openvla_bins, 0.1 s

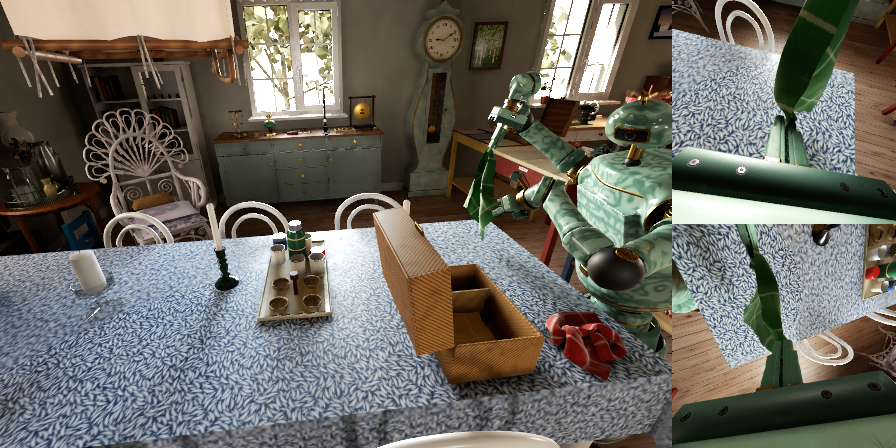R 569 -285 1143, -31 86 39, -94 -24 -23, 1. L 557 -38 1091, -21 26 94, 97 -3 23, 2. Base. Camera 683, -3 -90 -44

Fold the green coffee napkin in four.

129 129 131 130 130 126 0 130 126 123 120 128 128 5 128 128 128
